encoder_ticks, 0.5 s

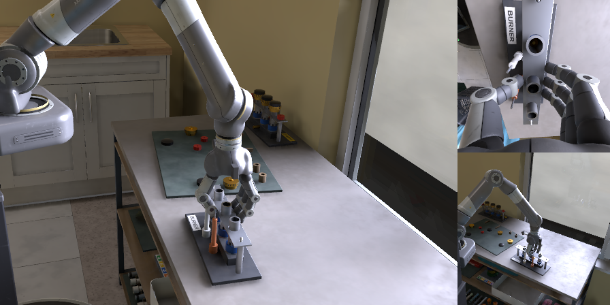R joints 30 43 -29 105 23 46 -71, 399 -429 107, 4 0 -100, 93 -36 4, 36, tips 0 -32 175, 30 28 178, 0 28 178, -30 28 177. Torso joints 816. Base. Camera -284 -1272 759, 57 71 -42, 80 -60 6
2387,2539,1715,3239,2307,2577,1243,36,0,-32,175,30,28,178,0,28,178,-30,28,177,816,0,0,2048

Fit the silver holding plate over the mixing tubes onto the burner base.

2388,2538,1716,3240,2308,2576,1241,46,0,-38,176,30,34,178,0,33,178,-30,33,178,816,0,0,2048
